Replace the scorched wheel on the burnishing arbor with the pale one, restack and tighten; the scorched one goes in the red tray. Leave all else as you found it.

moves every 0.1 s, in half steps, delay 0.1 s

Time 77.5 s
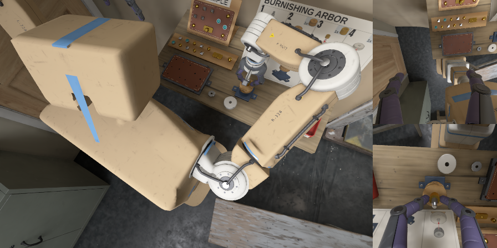C572 R537686345500600500412500548020t500481646i500518647e557595299 L432623386500600500585500447126t500575646i500426647e384560358

Rt500494500i500507500
Rt500497500i500504500
hold
R499492497
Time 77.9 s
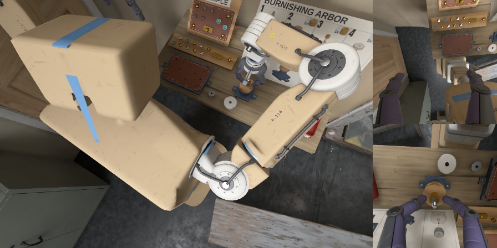C572 R537686345500600500412500548032t500475646i500524647e557595299 L432623386500600500585500447126t500575646i500426647e384560358

R499482497
R499466497
R498450495e488468488
R479454482t500488500i500513500
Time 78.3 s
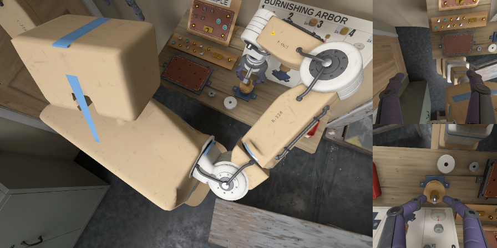C572 R537682345500600500412500548032t500475646i500524647e557593298 L432623386500600500585500447126t500575646i500426647e384560358

R451478463t500482500i500518500
R436510452
R438542453
R451564463
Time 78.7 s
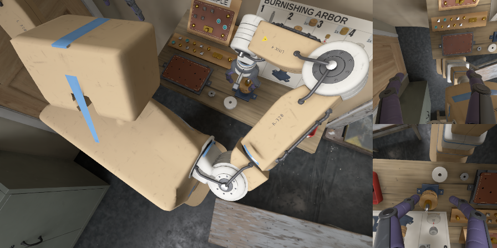C572 R527680338500600500412500548064t500459646i500539647e556589295 L432623386500600500585500447126t500575646i500426647e384560358

R466578474
R480576485e497544531
R491566492
R498548495
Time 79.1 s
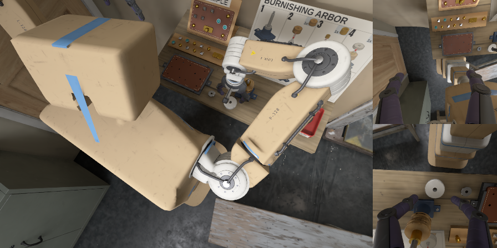C572 R521696333500600499412500548067t500457646i500541647e556597302 L432623386500600500585500447126t500575646i500426647e384560358

R500534496
R499516497
R499504497
hold
